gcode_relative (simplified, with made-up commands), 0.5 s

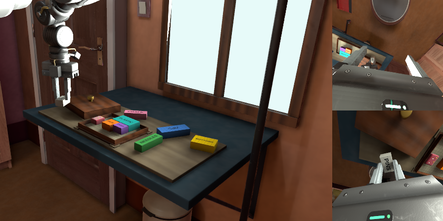R 540 -42 86, 0 0 -100, 27 -96 0, 29. L 315 35 338, 0 0 -100, 0 100 0, 110. Camera -203 -779 407, 86 38 -34, 42 -90 5

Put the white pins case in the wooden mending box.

T1 G91 G1 X26.6 Y-96.5 Z2.1 A0.4 B0.3 C-15.5 S26.2
